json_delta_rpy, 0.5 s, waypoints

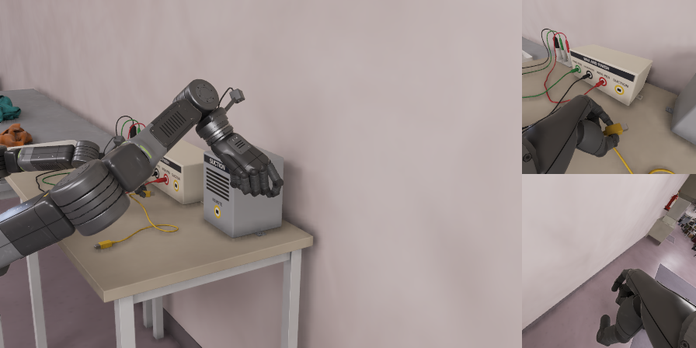R 558 -401 295, 25 9 -97, 34 -94 0, 29, tips 15 16 107, 16 78 107, 7 44 74, -10 40 66, -22 39 59. L 594 306 78, 52 -37 -77, -57 -82 1, 7, tips 16 -31 124, 16 -60 125, 6 -44 68, -10 -41 60, -21 -40 55. Base. Camera -56 -1349 702, 52 80 -31, 84 -54 2

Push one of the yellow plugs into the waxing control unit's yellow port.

{"right": {"position": {"x": 0.0, "y": -0.1, "z": 0.0}, "thumb": {"thumb_x": -0.1, "thumb_y": -0.1, "thumb_z": 0.0}, "index": {"index_x": 0.0, "index_y": 0.4, "index_z": -0.5}, "middle": {"middle_x": 0.0, "middle_y": 0.0, "middle_z": 0.1}, "ring": {"ring_x": -0.1, "ring_y": 0.2, "ring_z": -1.1}, "little": {"little_x": 0.8, "little_y": 0.1, "little_z": -0.5}}, "left": {"position": {"x": 38.3, "y": 51.0, "z": -10.3}, "rotation": {"roll": 0.3, "pitch": -0.2, "yaw": 22.4}, "grip": 0.00, "thumb": {"thumb_x": -0.5, "thumb_y": -6.0, "thumb_z": -1.0}, "index": {"index_x": 0.7, "index_y": 5.1, "index_z": -1.5}, "middle": {"middle_x": -0.1, "middle_y": 0.1, "middle_z": -0.2}, "ring": {"ring_x": -0.1, "ring_y": 0.3, "ring_z": 0.1}, "little": {"little_x": 0.6, "little_y": -0.1, "little_z": 0.2}}, "base": {"forward": 0.0, "left": 0.4, "turn_left": 0.0}}
